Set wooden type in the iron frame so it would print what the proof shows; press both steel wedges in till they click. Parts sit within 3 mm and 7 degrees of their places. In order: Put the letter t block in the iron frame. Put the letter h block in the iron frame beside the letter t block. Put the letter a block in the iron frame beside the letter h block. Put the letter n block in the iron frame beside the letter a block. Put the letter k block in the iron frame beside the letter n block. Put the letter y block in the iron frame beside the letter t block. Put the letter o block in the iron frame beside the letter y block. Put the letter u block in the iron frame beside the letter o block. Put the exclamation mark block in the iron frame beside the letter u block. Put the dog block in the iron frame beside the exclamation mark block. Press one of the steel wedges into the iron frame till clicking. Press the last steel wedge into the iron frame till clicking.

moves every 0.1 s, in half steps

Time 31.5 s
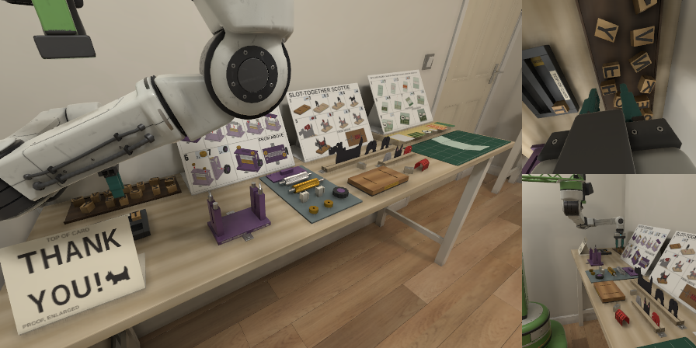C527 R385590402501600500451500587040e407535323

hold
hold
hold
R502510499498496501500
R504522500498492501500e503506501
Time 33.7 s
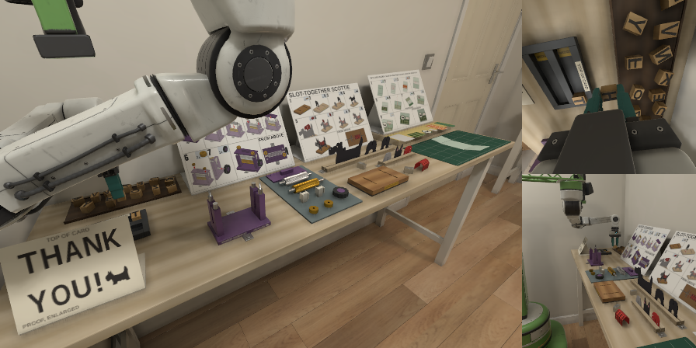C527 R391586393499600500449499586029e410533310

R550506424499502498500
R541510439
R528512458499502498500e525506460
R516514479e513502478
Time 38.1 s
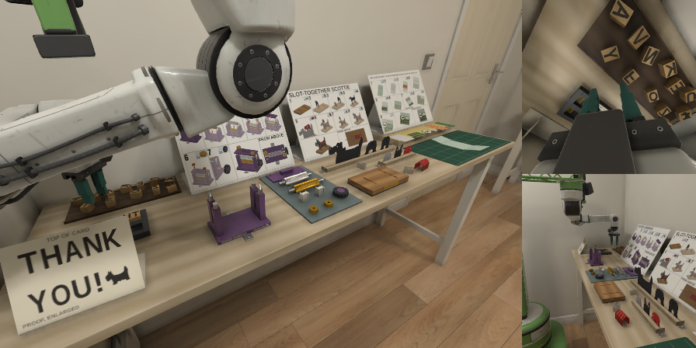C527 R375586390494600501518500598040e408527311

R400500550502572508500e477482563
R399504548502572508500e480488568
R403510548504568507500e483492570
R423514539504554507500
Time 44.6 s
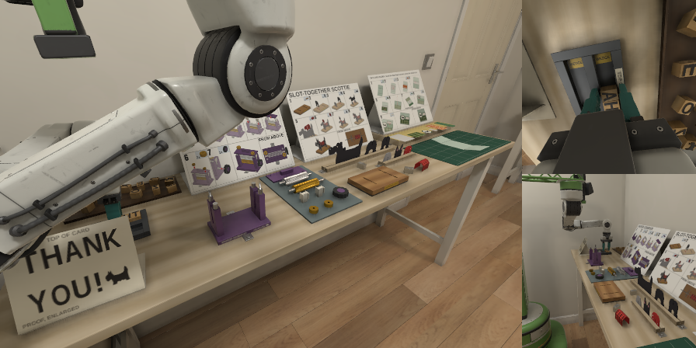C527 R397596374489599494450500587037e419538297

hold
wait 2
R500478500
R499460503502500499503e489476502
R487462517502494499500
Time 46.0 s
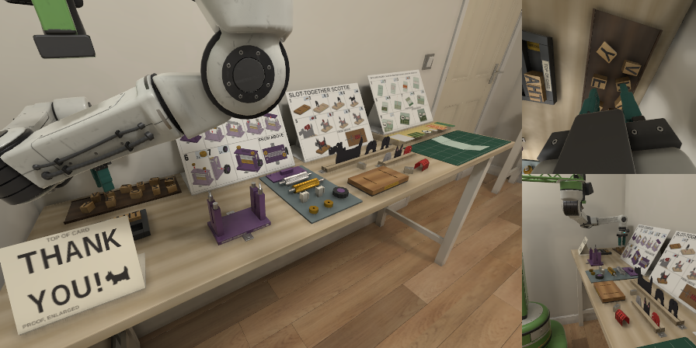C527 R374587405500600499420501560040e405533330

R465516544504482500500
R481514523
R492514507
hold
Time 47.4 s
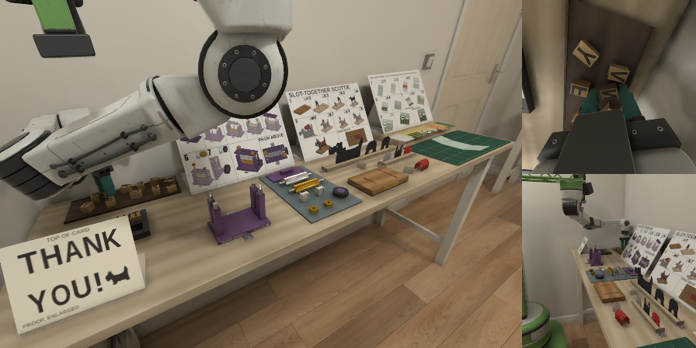C527 R369596411500600500419500558040e406536338

R500502500
hold
hold
hold
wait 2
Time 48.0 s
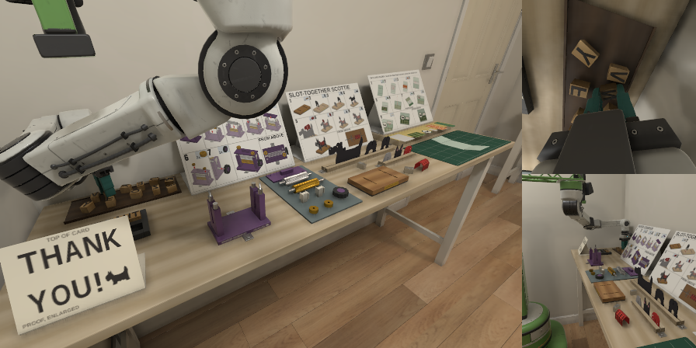C527 R369596411500600500419500558029e406536338

R500488500
R500474500
R500462500
R502456496
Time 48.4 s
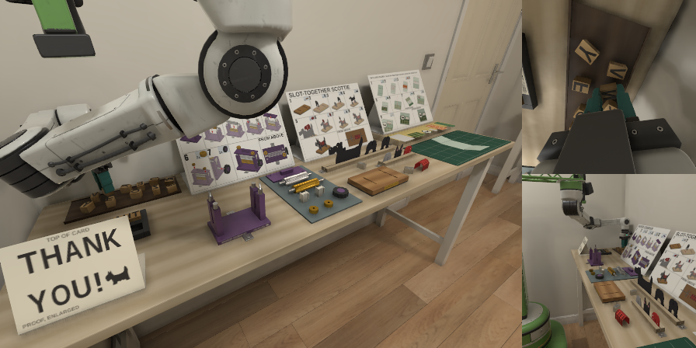C527 R369592411500600500419500558029e405534337

R512464481500506500500e495482473
R523476461500512500500
R537482434500520500500
R550484415500526500500
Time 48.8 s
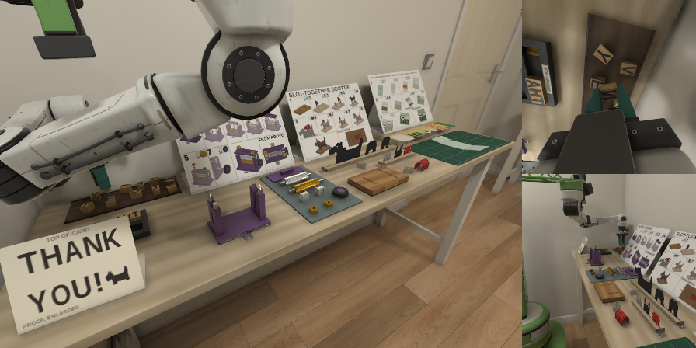C527 R373585403499600500424499565029e406533327

R556492406499530498500e527508400
R556500406499530498500e534506401
R555506405499530498500e541510404
R554512407499528498500e547512410
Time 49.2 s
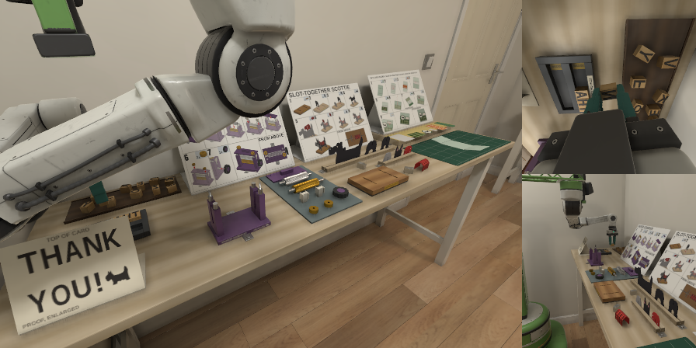C527 R384584385499600501438499578029e413535305

R543516428499522498500e542512429
R530516452499516498500e531508454
R514516476
R504514491499504498500
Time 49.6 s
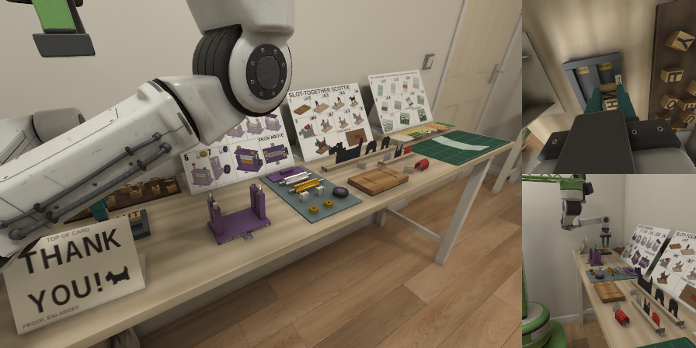C527 R392588371499600500450499587029e420537294

hold
R500502500
hold
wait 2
R503508501510498506500
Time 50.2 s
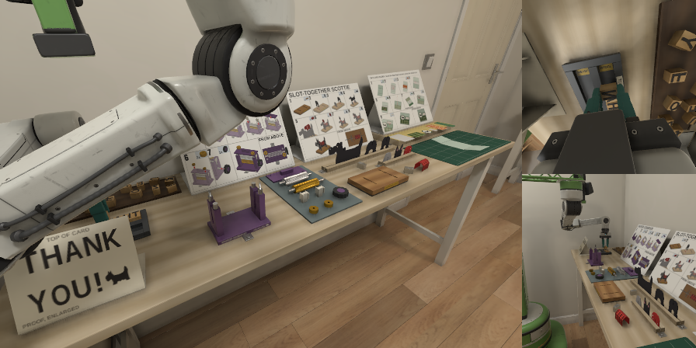C527 R392589371500600500451500587029e420538294

R504518502521498511500
R503518501517500509500
R500514500508500505500
R501508497
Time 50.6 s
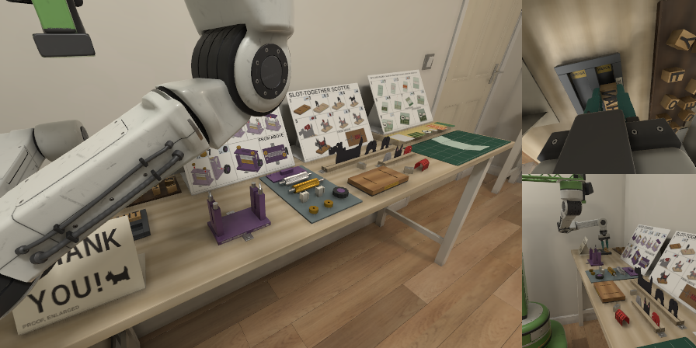C527 R392593371494599510451488586029e427543289

R502504496500500500500
R502506499495500496500
R501510502489500493500
R499512503486500492500
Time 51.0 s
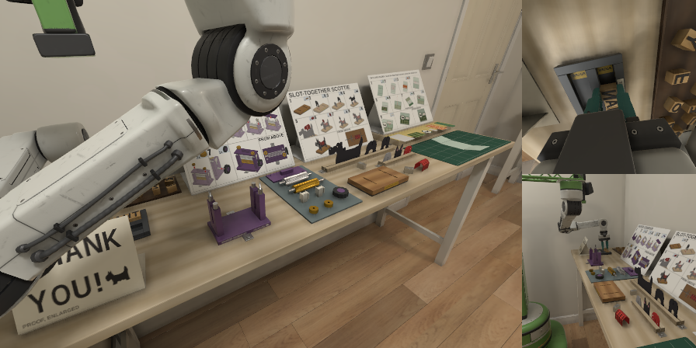C527 R393595371497600507450492586029e425543291

R499510503487500494500
R501506502491500496500
R504502502
R504500502
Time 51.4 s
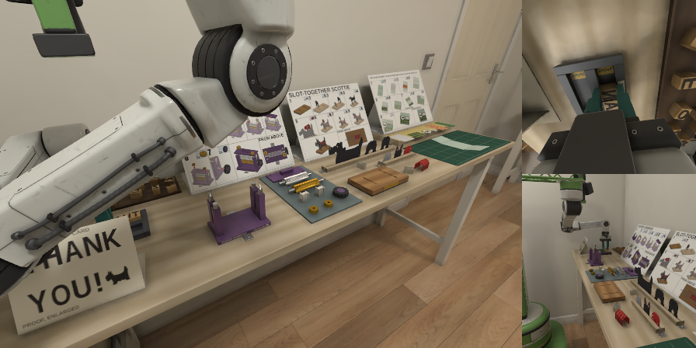C527 R393596372500600500450500587029e422542294

hold
hold
R503500501500500500510
R503500501500500500508
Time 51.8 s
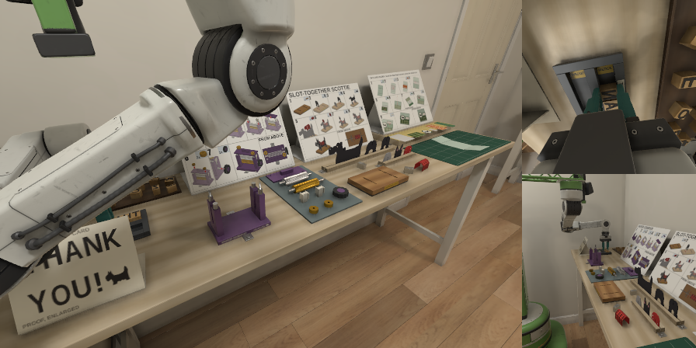C527 R393596372499600500450500587029e422542295

hold
hold
R500500500
hold
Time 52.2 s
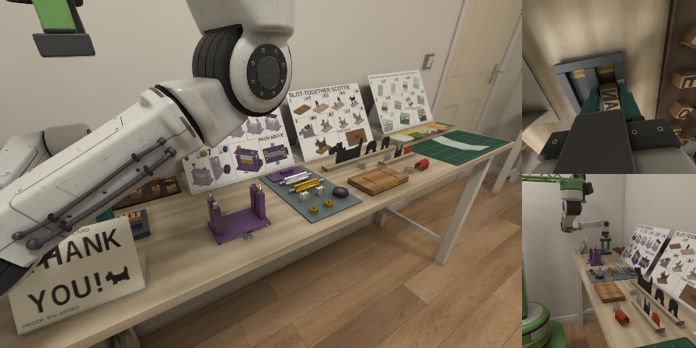C527 R393596372500600500450500587037e422542295

hold
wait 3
R500492500
R500482500502500499500
R500472500e492482498
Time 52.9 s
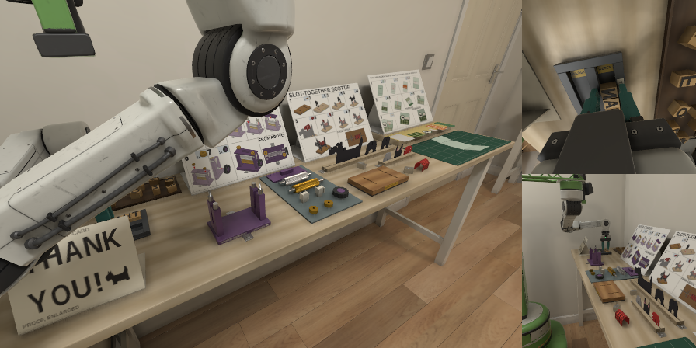C527 R393595372500600500450500587037e422541294

R501468502500502500503
R499476510500512500500
R493484520498524501500
R488486535499542503500
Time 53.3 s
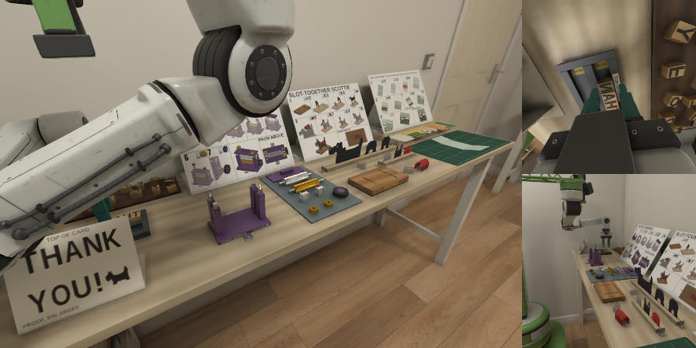C527 R393590373500600500456500590037e419537296

R485486549499558503500
R481486558499570505500e463468547
R479488566499578505500e463466555
R478490569500580504500e466470557
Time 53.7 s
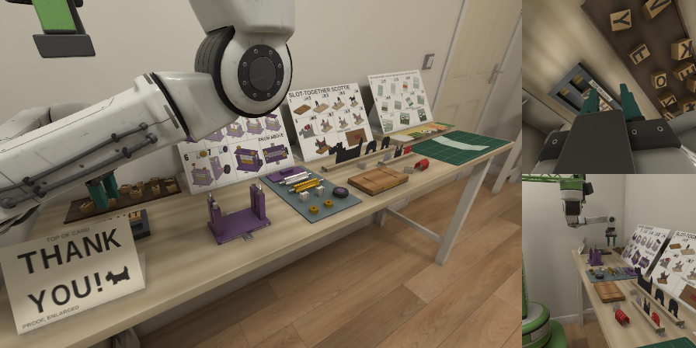C527 R388587386497600500508500600040e411531306

R477494572503580505500e473480553
R479498571503580505500e476482554
R479500571503580505500e480486556
R479502571505580504500e482486557
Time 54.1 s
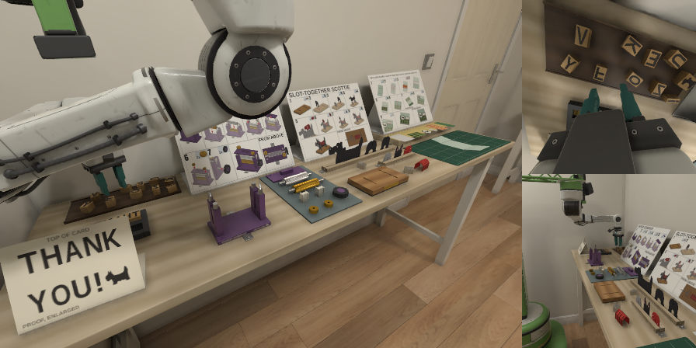C527 R384586400495600504557500582040e406527319

R478504569505580504500
R482508564505574504500
R484508556504566502500
R488510542504550502500
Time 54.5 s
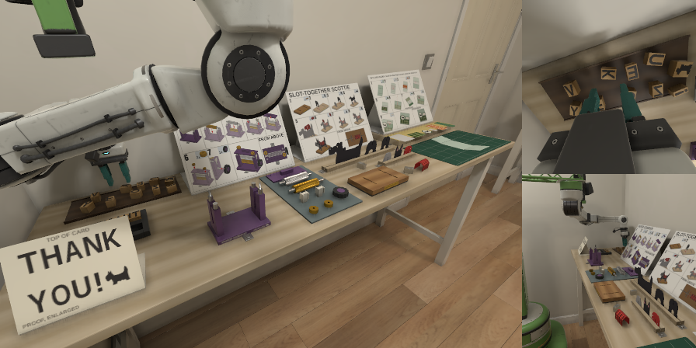C527 R380587414497599509592500538040e403526330

R493510527503534501500
R496510514503516501500
R500510504
R500506500500500500500
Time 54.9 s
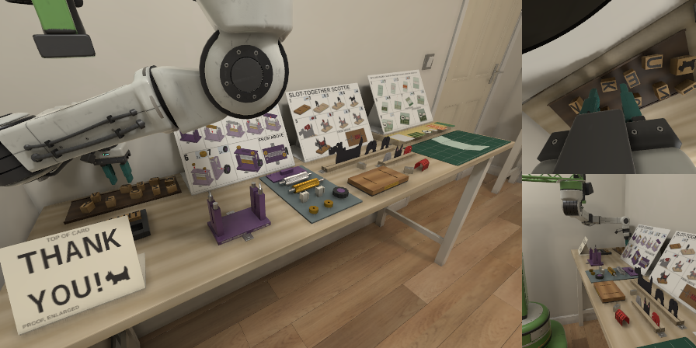C527 R378590420498599512598500518040e403528334

hold
hold
hold
hold
R500510500
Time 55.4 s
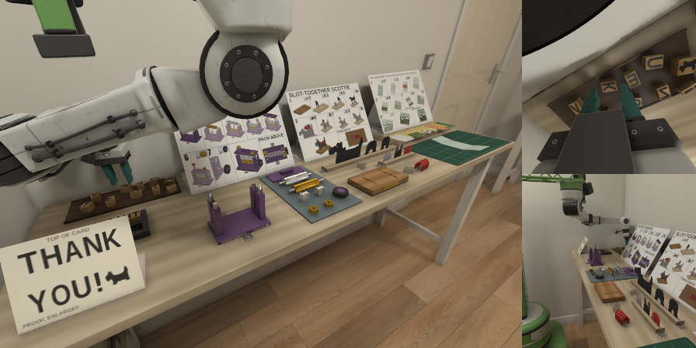C527 R378590420498599512598499518040e403528334

R500520500499498503500
R500524500
R500522500501500502481e502504499
R502514499
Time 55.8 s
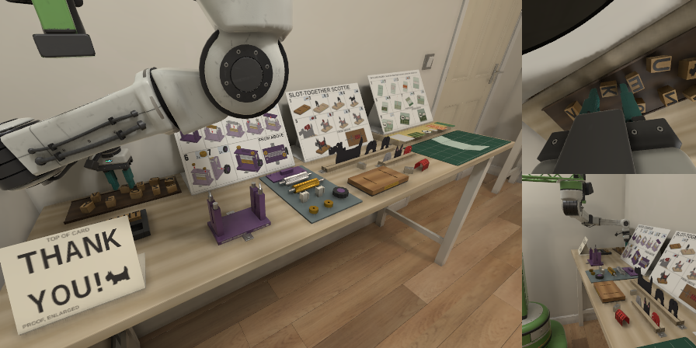C527 R378595420497599512598501518040e404530334

R501504497
hold
R500500500
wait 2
R501490502
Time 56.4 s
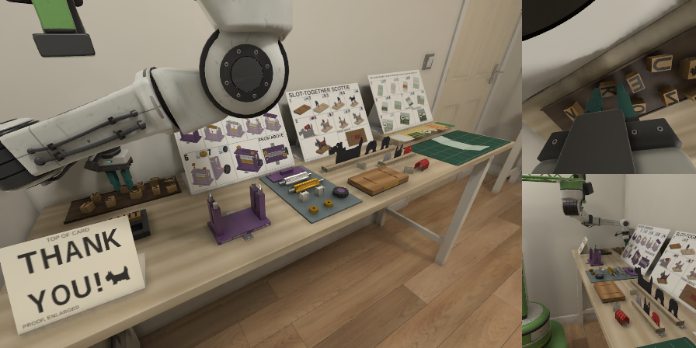C527 R378596419497599512598501518029e404530334

R501476502501500497490
R500462500
R500456496500502500500
R505462476500516500500
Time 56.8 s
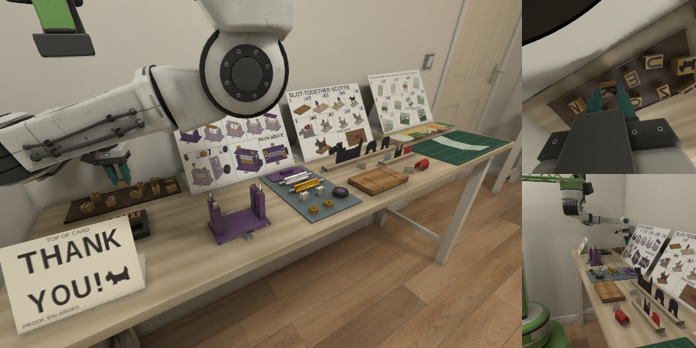C527 R378589419498599512598500518029e403527333

R509474448500536500500
R512482414500558500500e510490422
R517486392499574498500e517486404
R518492380499582498500e526490399
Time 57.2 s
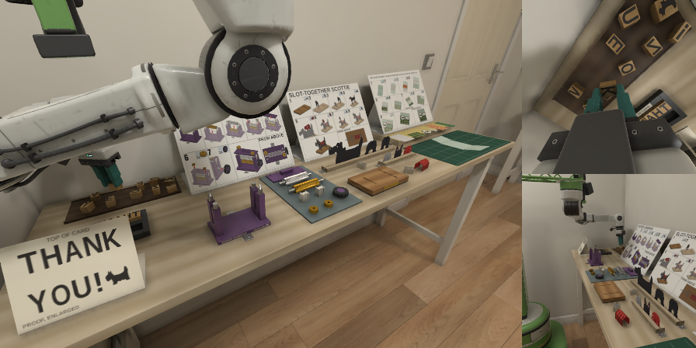C527 R381584403503599512598500478029e405524317

R518498378499584498500e533492402
R520506377500584500500e539496405
R519512382500580500500e543498412
R514516406497564499500e533498438
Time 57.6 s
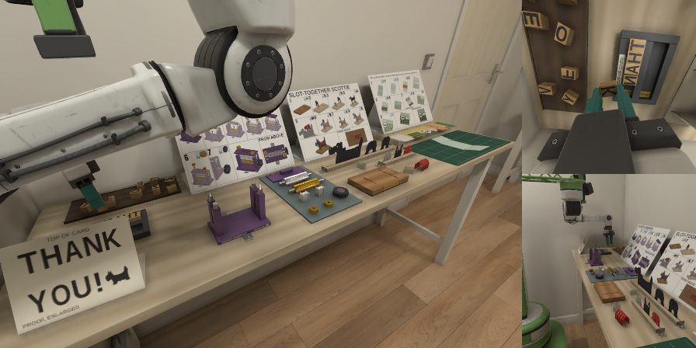C527 R385585376509599508567500426029e414523296

R509516437497544499500e523498461
R505516469500524500500
R501512490500508500500
R499508498
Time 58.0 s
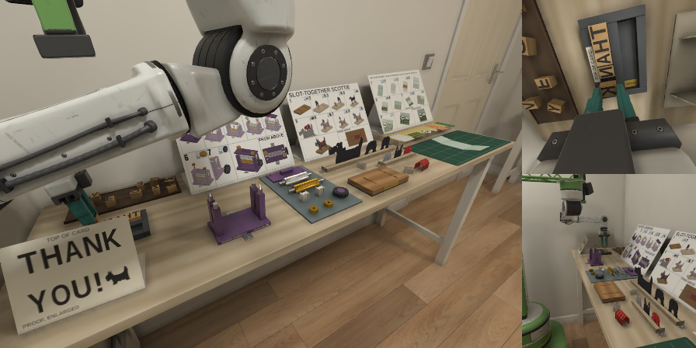C527 R386589368510599506549500413029e417524291

hold
hold
hold
hold
R503508501511500507500
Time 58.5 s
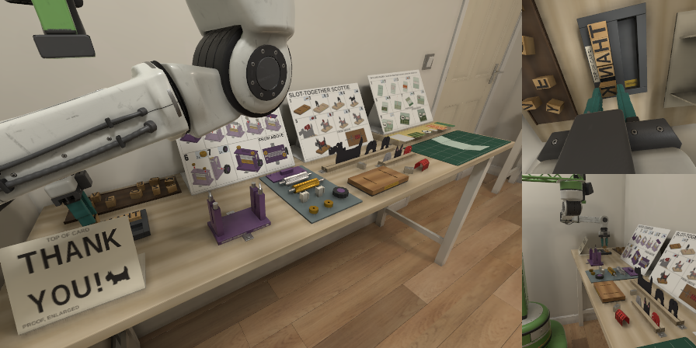C527 R386589368510599506549501413029e417524291

R503516501521500511500
R503516501517500509500
R503514501509500504500
R503508498
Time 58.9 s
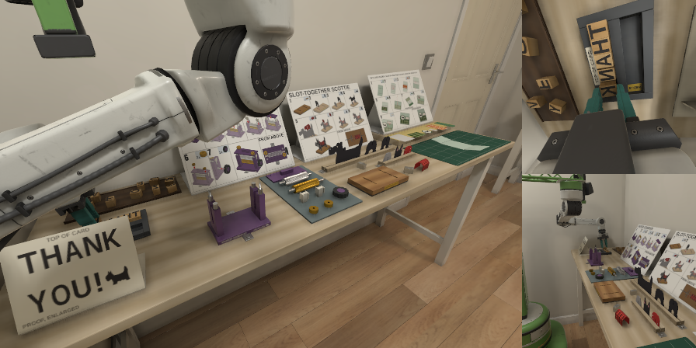C527 R387593368505598517549512414029e423529286

R501504495500500500500
R501506497494500497500
R500510500487500494500
R499512503486500492500
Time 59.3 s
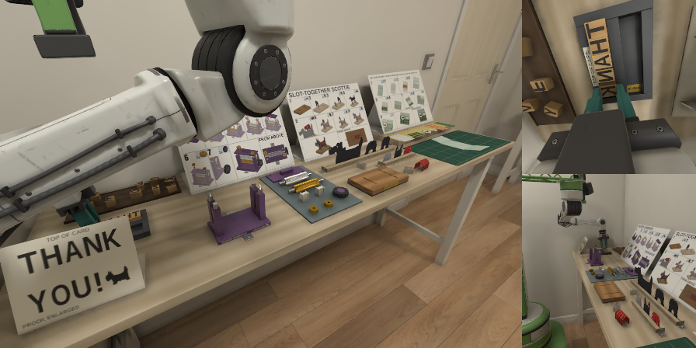C527 R387594368507599513549508413029e421529287

R499510503486500492500
R502506503
R505502504
R509500504500500500500
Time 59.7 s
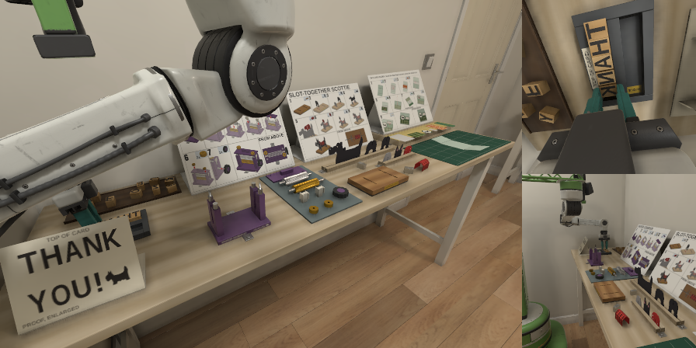C527 R387595368510599507550501413029e418528291

R510500506
hold
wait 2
R501500502500500500510
R501500502500500500508
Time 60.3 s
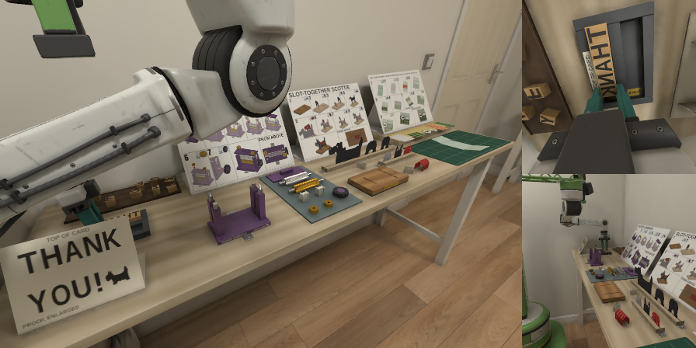C527 R388596369510599506550500413029e418528291

hold
hold
hold
hold
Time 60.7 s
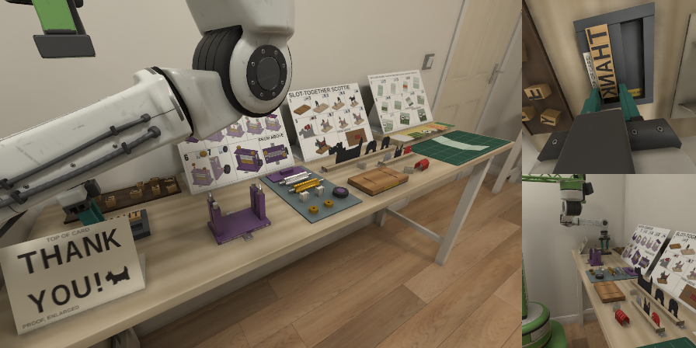C527 R388596369510599506550501413037e418529292

hold
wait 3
R500480500
R498462501499502498503e491472501
R485462514498510501500
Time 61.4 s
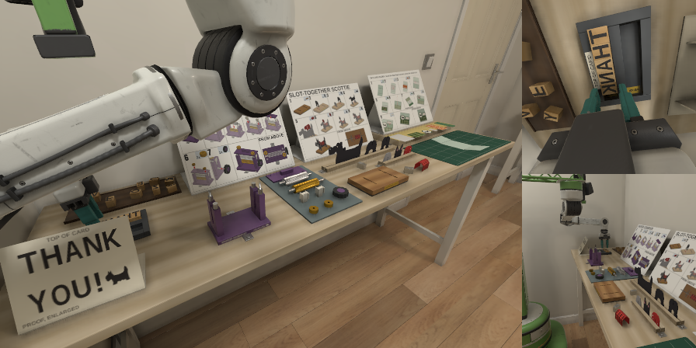C527 R388592369511599506549500413037e417526291

R466474532498520504500
R447484555497530506500
R430488570496540509500
R420494577497544511500e454478599
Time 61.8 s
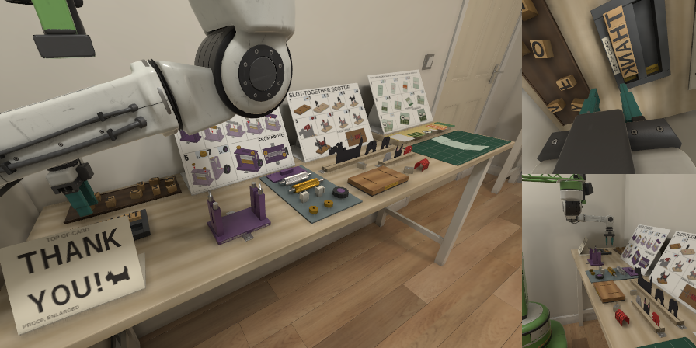C527 R379588378508600503533500406040e409522305

R422502576497544511500e464482596
R439508562499536510500e476492577
R457512542500524507500
R477514520501512506500
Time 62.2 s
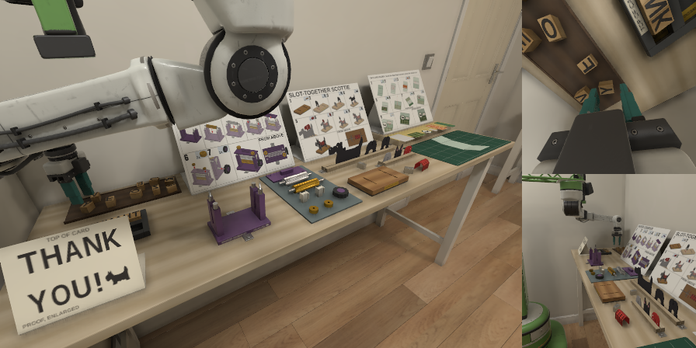C527 R364589393502600499504499400040e403519322

R492514507
hold
R499502498500500500500
hold
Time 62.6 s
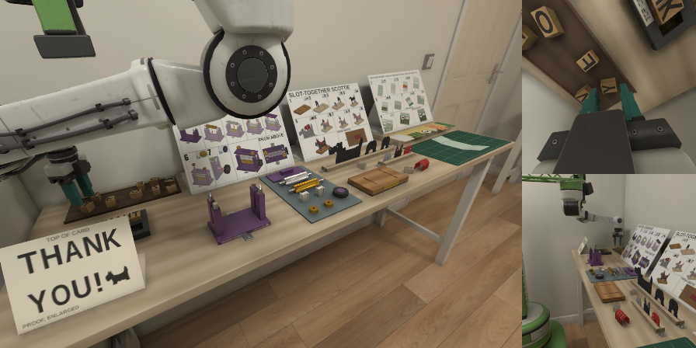C527 R363591394500600500502500400040e403520323

hold
hold
R501508502
R501516502501502502500
R500522500
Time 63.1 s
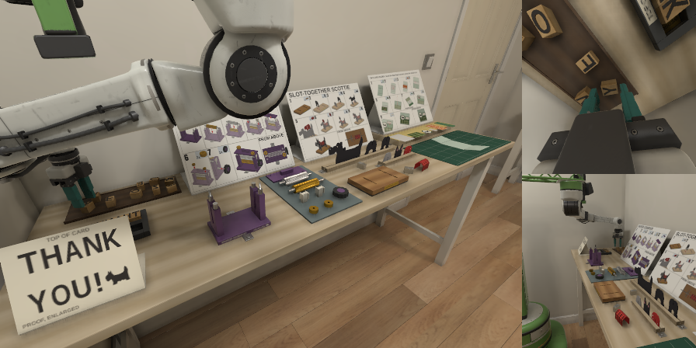C527 R363593394500600500501500400040e403522323

R499522498500502500481
R500516500
hold
hold
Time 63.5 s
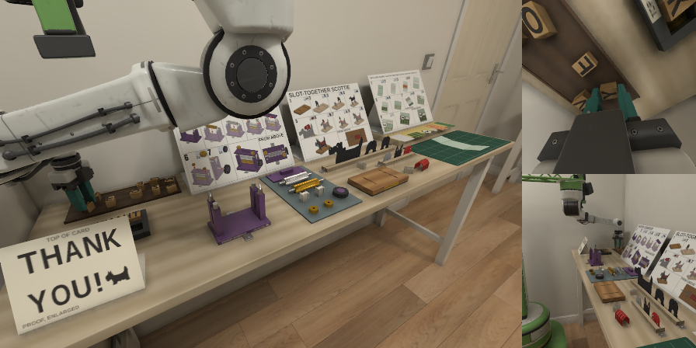C527 R363596394500600500500500400030e404524324

hold
hold
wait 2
R500488500
R500476500
